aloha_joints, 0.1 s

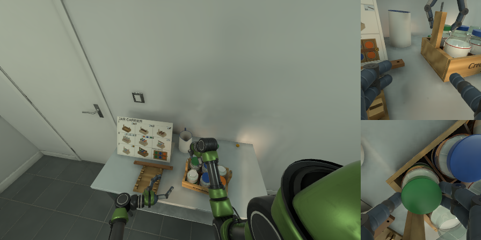R joints 12 3 113 18 -82 152, 519 -281 127, -2 -2 -100, -94 -33 3, 50, tips 0 -34 145, 12 34 147, -12 33 147. L joints -10 -4 83 81 -89 -3, 469 -61 83, 49 -85 -21, -87 -50 0, 85, tips 0 52 145, 12 -51 147, -12 -50 146. Torso joints 704. Base. Head -20 41. Camera 113 -29 878, 71 -26 -66, -34 -94 0
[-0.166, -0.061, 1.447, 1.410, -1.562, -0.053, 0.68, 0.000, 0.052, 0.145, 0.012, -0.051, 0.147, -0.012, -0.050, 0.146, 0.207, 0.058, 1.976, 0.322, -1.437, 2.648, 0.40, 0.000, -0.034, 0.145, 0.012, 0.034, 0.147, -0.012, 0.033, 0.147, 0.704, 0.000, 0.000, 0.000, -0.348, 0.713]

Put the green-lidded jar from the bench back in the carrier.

[-0.166, -0.060, 1.446, 1.410, -1.562, -0.054, 0.68, 0.000, 0.052, 0.145, 0.012, -0.051, 0.147, -0.012, -0.051, 0.146, 0.207, 0.057, 1.972, 0.322, -1.433, 2.645, 0.43, 0.000, -0.036, 0.145, 0.012, 0.036, 0.147, -0.012, 0.035, 0.147, 0.704, 0.000, 0.000, 0.000, -0.348, 0.713]
